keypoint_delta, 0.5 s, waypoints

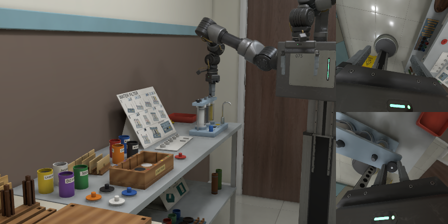R 270 320 2507, 0 100 0, -25 0 97, 28. L 512 120 1604, 0 100 0, -90 0 44, 110. Base. Camera 528, 0 17 99, 100 0 0

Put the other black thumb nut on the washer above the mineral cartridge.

R500502500461500489538500511 L499500500 B500500500
